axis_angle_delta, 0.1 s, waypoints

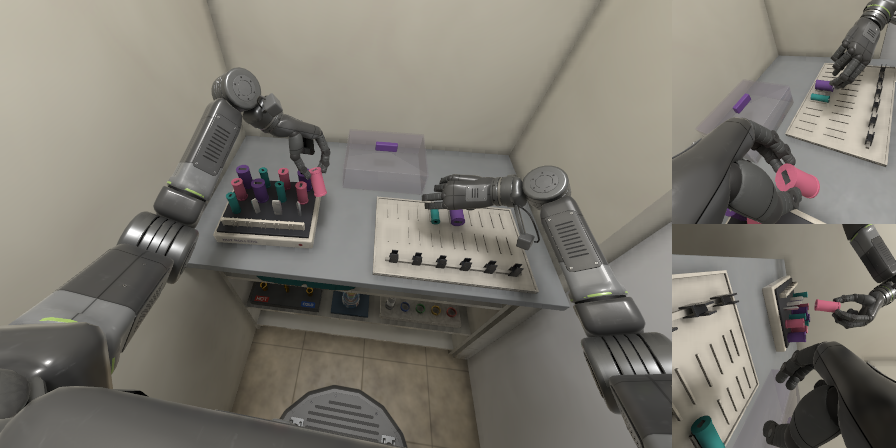R 584 -167 131, 61 26 -75, -27 96 11, 44, tips 15 17 124, 24 76 126, 6 76 125, -10 40 66, -22 39 59. L 554 141 216, -27 -26 -93, -73 68 2, 23, tips 15 -27 124, 24 -65 125, 5 -66 125, -10 -43 56, -22 -41 51. Base. Head 9 51. Camera 68 12 643, 62 10 -78, 16 -99 0

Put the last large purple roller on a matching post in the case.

right position: 3.5 -6.6 -2.4; rotation: -0.45 0.42 -0.79 14.2; gripper: 4.4; thumb: 0.0 -0.1 0.0; index: 0.0 0.0 0.0; middle: 0.1 0.0 0.0; ring: 0.0 0.0 0.0; little: 0.0 0.0 0.0
left position: -0.3 1.5 -0.8; rotation: 0.67 -0.73 -0.11 14.2; gripper: 0.9; thumb: 0.2 -2.6 -0.9; index: -0.2 1.3 -0.4; middle: 0.0 1.2 -0.4; ring: 0.0 0.0 0.0; little: 0.1 0.2 0.2
base: 0.1 0.1 0.0
head: -0.2 0.0
